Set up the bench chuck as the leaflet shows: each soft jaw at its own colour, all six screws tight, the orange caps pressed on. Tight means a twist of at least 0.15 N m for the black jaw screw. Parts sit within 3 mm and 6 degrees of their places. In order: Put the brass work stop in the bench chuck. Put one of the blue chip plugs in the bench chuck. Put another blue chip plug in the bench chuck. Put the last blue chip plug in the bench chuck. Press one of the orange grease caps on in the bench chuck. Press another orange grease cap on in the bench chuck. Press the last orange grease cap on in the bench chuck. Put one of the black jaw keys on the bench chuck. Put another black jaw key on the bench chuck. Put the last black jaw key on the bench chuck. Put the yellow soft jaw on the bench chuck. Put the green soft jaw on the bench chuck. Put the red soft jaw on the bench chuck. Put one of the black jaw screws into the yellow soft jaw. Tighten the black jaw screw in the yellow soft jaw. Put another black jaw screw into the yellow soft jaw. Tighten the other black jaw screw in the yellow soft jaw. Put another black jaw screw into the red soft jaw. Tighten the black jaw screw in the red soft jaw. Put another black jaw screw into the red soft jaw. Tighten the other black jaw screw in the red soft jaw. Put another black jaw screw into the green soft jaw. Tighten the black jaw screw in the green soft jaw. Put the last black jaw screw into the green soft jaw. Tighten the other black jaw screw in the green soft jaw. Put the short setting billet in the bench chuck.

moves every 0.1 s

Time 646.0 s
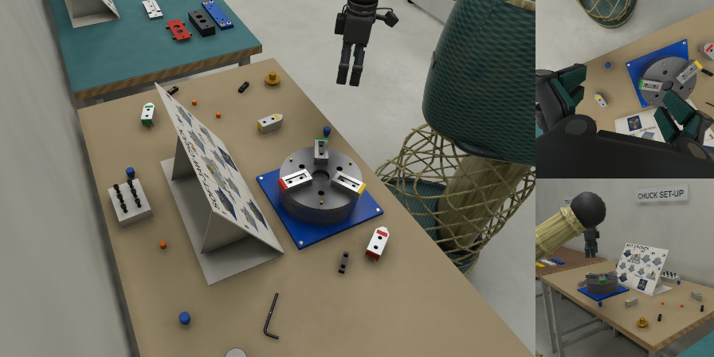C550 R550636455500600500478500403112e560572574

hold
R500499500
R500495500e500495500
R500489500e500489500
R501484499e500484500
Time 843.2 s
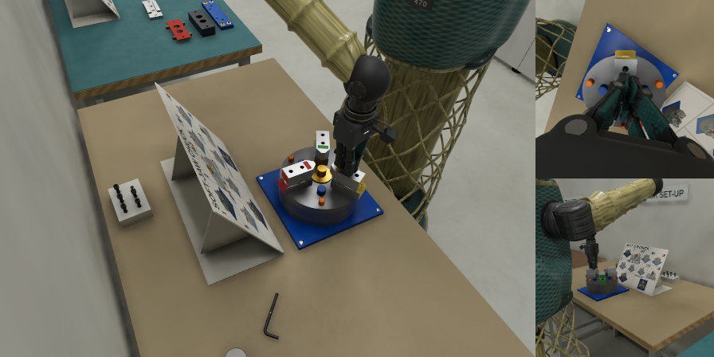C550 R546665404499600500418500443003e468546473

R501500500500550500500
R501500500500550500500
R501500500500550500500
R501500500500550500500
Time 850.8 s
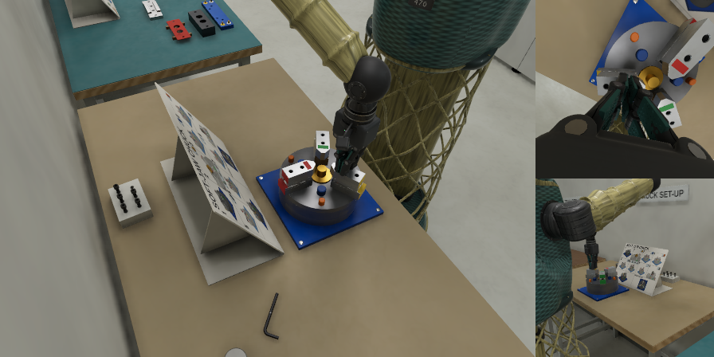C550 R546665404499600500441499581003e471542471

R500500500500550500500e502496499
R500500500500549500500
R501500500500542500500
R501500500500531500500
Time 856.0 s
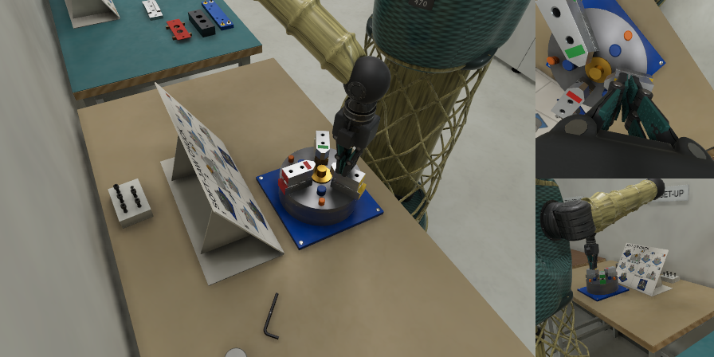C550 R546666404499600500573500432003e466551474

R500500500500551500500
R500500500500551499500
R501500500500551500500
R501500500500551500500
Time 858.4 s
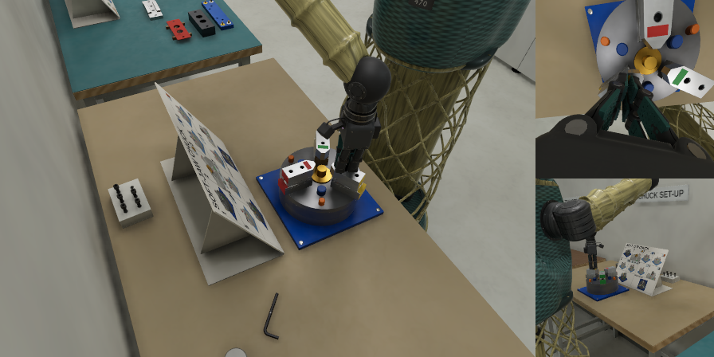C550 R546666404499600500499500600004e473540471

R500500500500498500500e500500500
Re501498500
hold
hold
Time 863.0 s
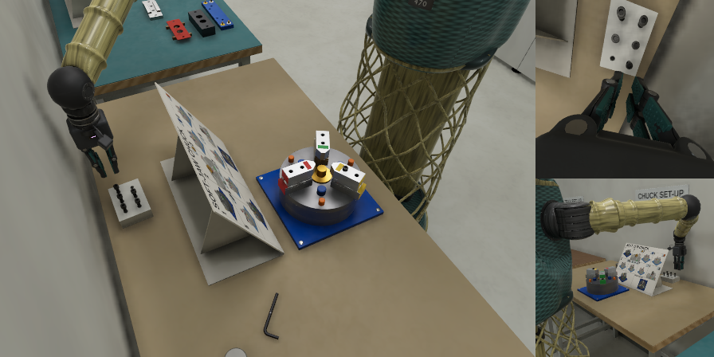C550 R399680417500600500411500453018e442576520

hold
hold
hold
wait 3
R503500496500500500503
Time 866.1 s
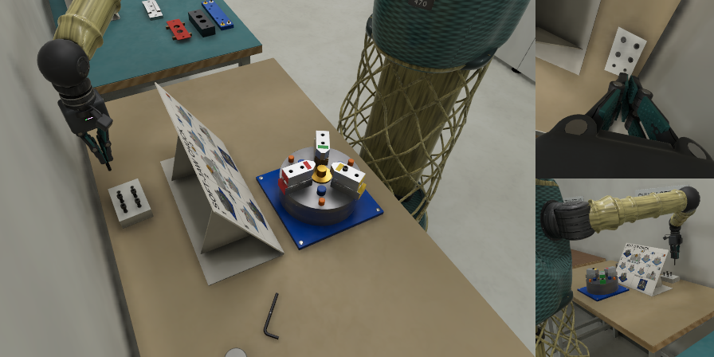C550 R404658411499600499419499441003e443567519

R509431499501479500500
R514433498501477500500e502475510
R519434499501476499500e502478510
R525438499501476499500
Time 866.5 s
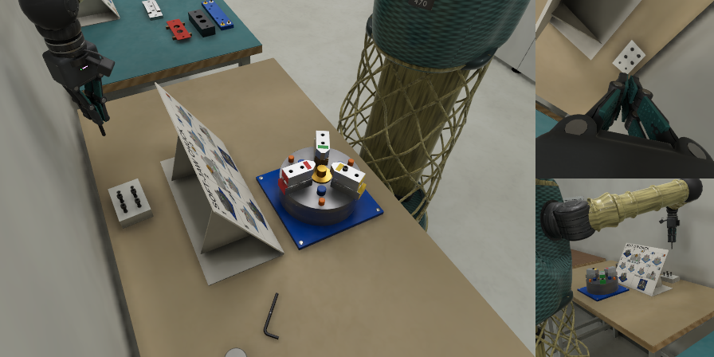C550 R411629410500600500445500417003e444556524

R532444498500476500500
R540456497501476500500
R547468496501476499500
R555484495501476499500
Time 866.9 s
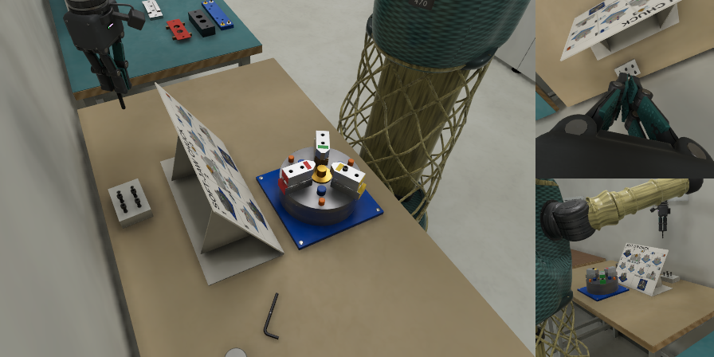C550 R429611409500600500478500402003e445547528

R560497495500476500500
R564508496500477499500
R566514496501477499500
R567518495501476499500
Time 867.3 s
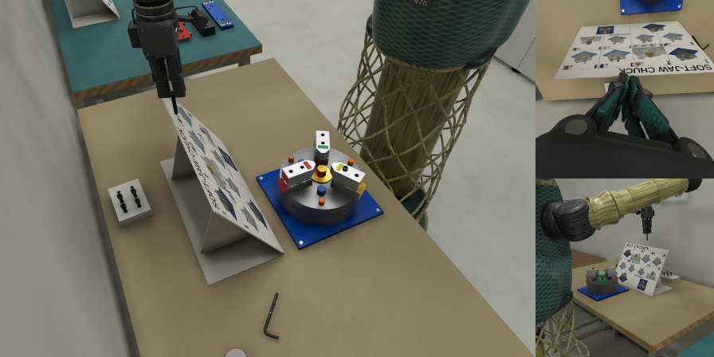C550 R456615407499600500513500401003e446545527

R568519494500476499500
R567518495500476499500e502506482
R567518496500476499500
R567518496500476499500
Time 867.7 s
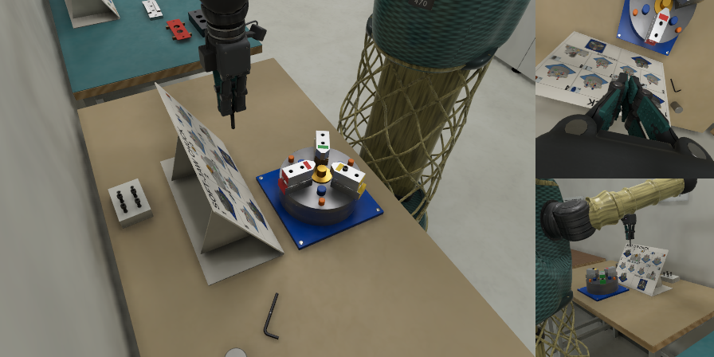C550 R485623405499600500548500412003e447547519

R567518495500476499500
R567518495500477499500
R566518496501477500500
R566519496500476500500e513508461
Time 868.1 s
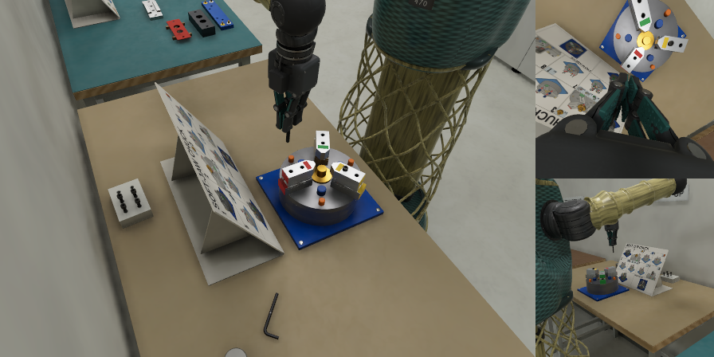C550 R514631402499600500576501435003e452547504

R565520496500476499500
R564522496500477499500
R562525496500477499500
R555528497500478499500
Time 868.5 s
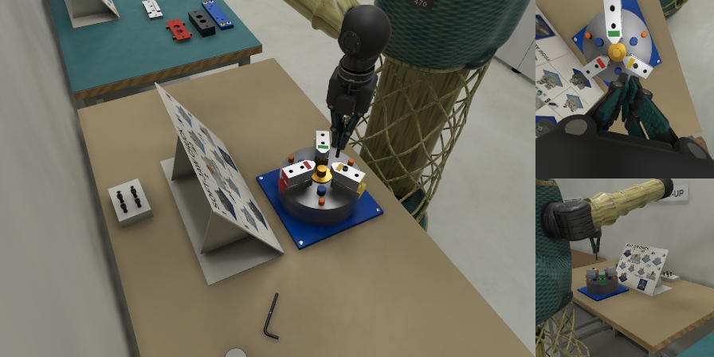C550 R542642400499600501594501466003e459551485

R544529498500481499500
R527525498500486500500
R512519499499491500500
R504509500499496499500
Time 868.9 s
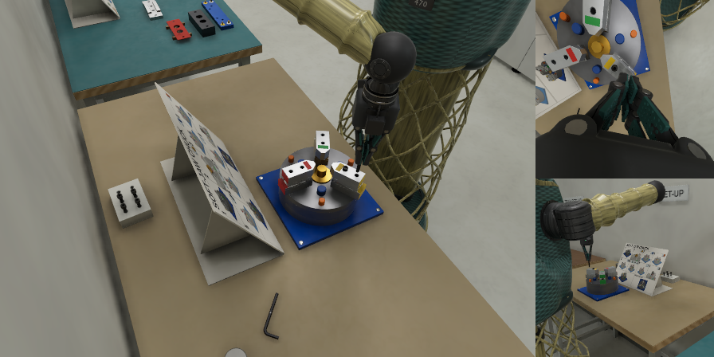C550 R552652400499600500599501484003e465556474

hold
hold
hold
hold
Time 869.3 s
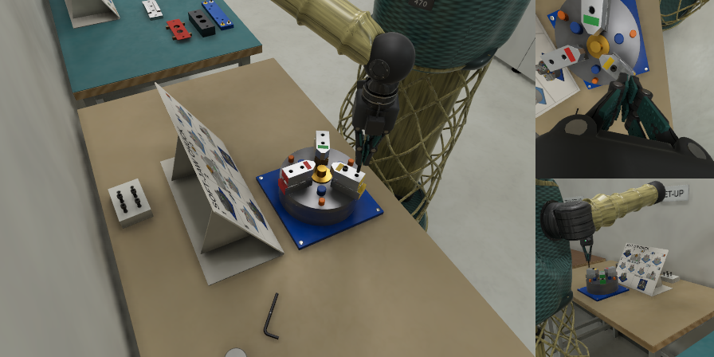C550 R552652400500600500599500484003e465557474

R500502500
R500505499
R501506499500499500500e500506498
R501505499e500506498
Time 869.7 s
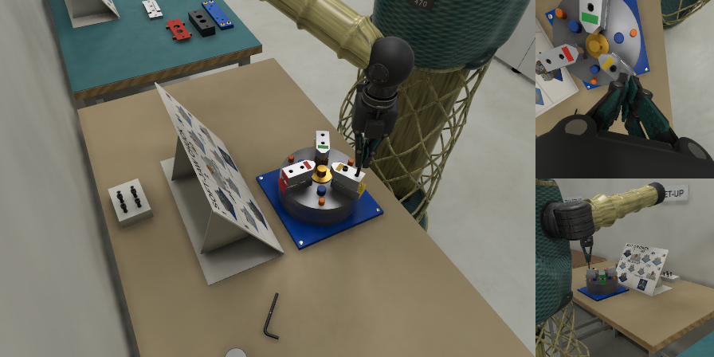C550 R552654399500600500599500485003e465558473

R500505500e501504498
R500505500e500503499
R501505500e500504499
R500505500
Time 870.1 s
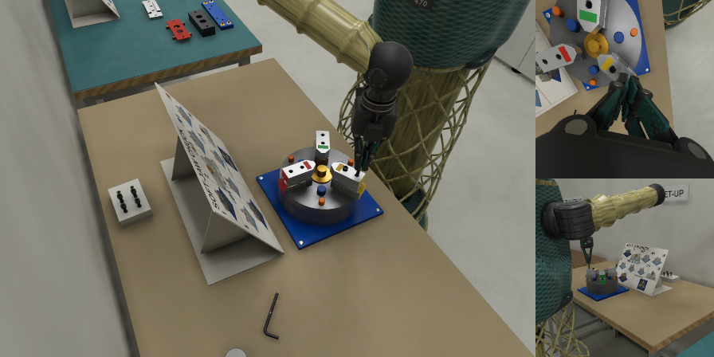C550 R552656399500600500599500485003e465560473

R500506500
R500506500
R501506500
R501505500
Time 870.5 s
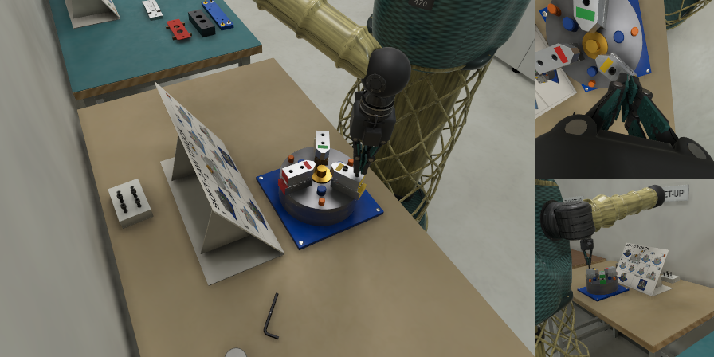C550 R552659399500600500599500485003e465561472

R501505500
R500505500
R500505500
R500505500
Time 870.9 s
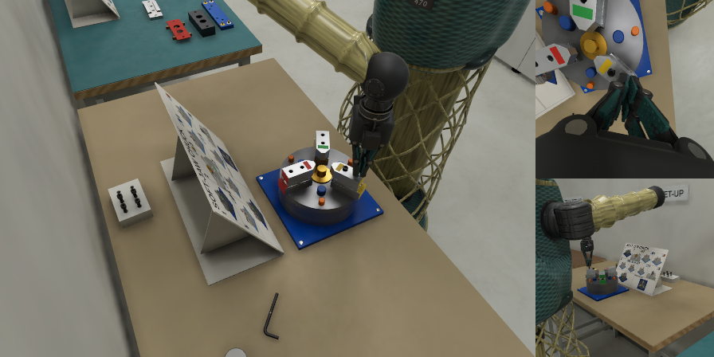C550 R552661400500600500599500485003e465563472

R501505500
R501505500
R500505500
R500506500
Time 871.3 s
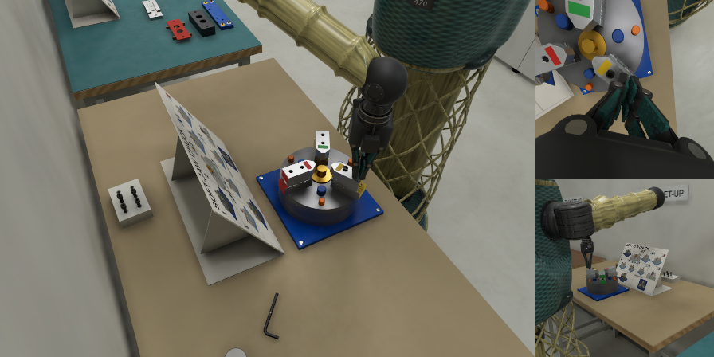C550 R552663399500600500599500485003e465564471

R500505500
R500503500
hold
hold
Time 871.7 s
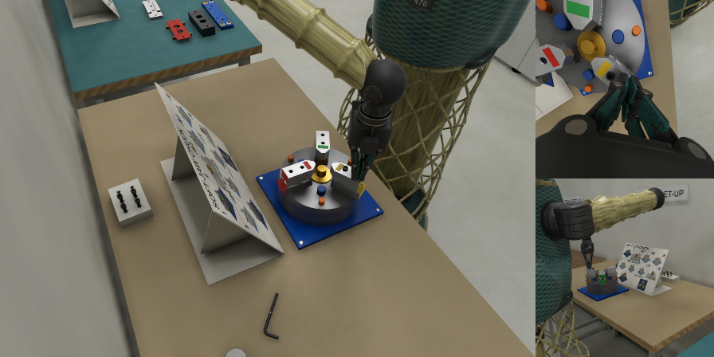C550 R552665400500600500599500485003e465565471

R501500499500511500500
R501500500500523500500
R501500500500526500500e500501500
R501500500500524500500
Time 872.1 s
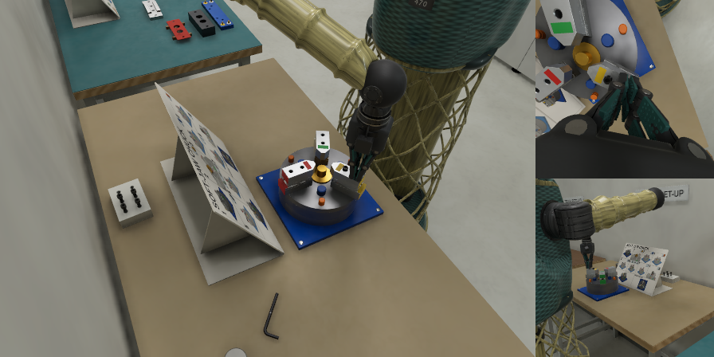C550 R552665400500600500589501455003e465564471

R501500500500515500500
hold
hold
R501500500500500500514
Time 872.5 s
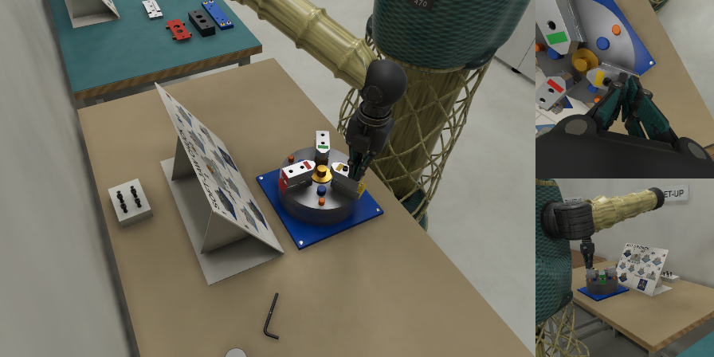C550 R552665400500600500585501447003e465564471

R501500500500500500511
hold
hold
hold
R502500503
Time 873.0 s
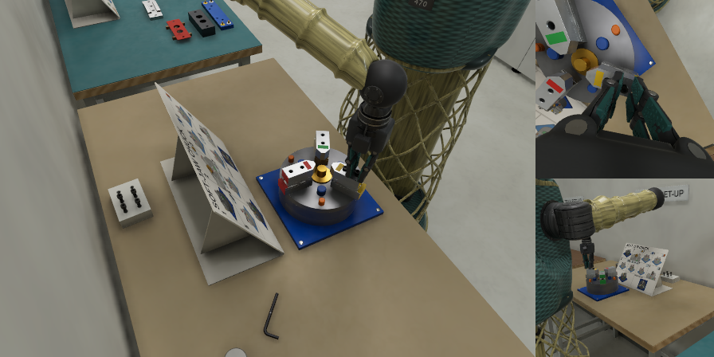C550 R552665400500600500585501447017e465564471

R504500507
R505499509
R505499508
R504500505
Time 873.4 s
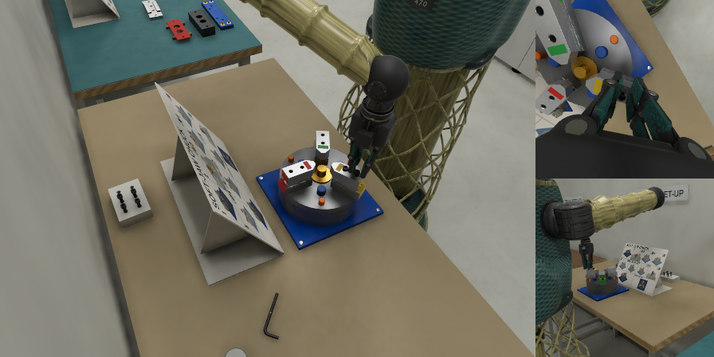C550 R554664403500600500585501447017e465564471

R502500503
R501500501
hold
hold
R502500499500511500483e500504499
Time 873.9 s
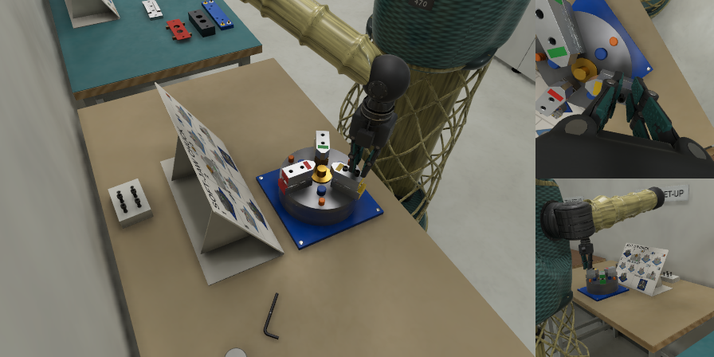C550 R554665404500600500584501445017e465564471

R504500498500524500500
R504500496500536500500
R505500494500545500500
R504500492500550500500e503504495
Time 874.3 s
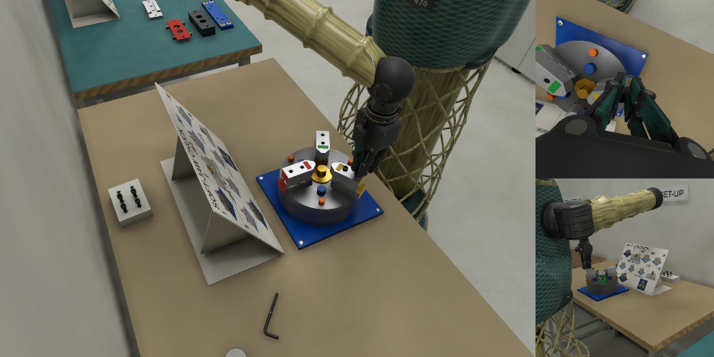C550 R556665402499600501539501408010e466564469

R503500492499551499500e503505496
R501500492499552499500e500503499
R499500492499552500500e500502499
R498500492499552500500e502500498
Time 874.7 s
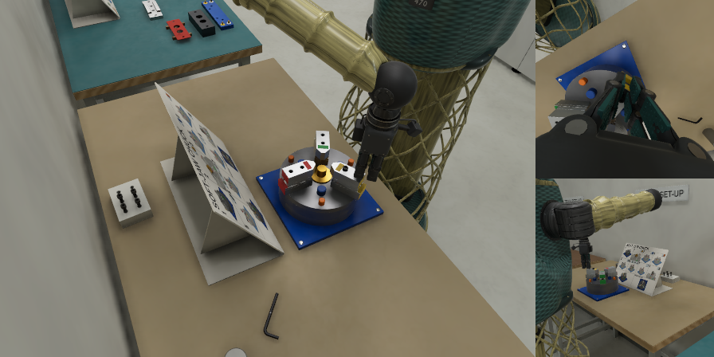C550 R556665398500600500462500408010e467566468

R496500493499552500500e501502499
R495500494499552500500
R494500495499552500500
R493500496500552500500
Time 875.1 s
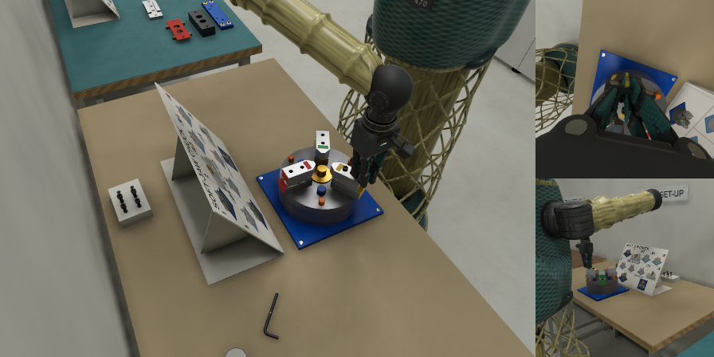C550 R553665395500600500407500463010e467566468

R492500498500552500500e497501504
R492500500499551500500e496502505
R492500501500550500500e496501505
R494500502500542500500
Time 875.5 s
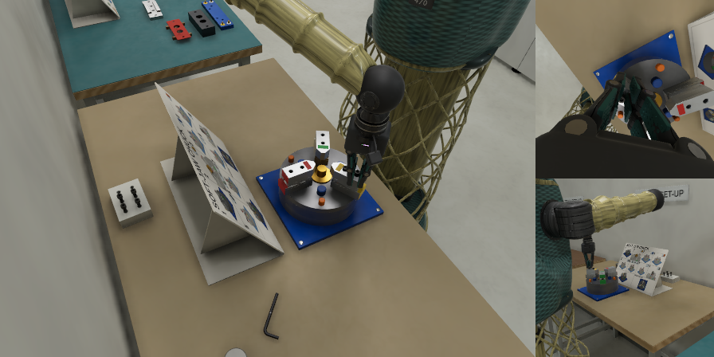C550 R550665395501600500408500538010e465566470

R496500502500531501500
R498500501500517501500
hold
hold
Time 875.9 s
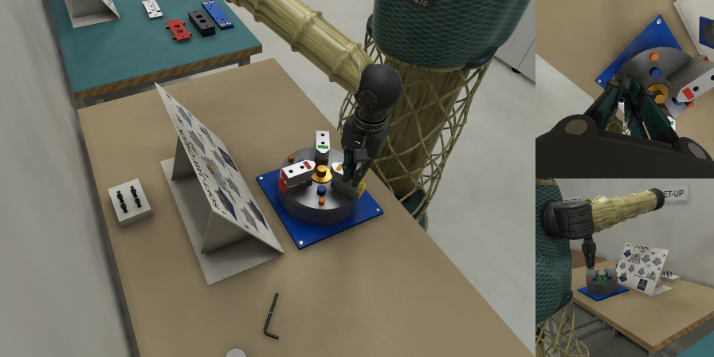C550 R549665396500600500418500557010e465565471

R502500499500489500514
R504501498500477500506
R506501498500464500500e503502496
R507500499500454501500e504502495
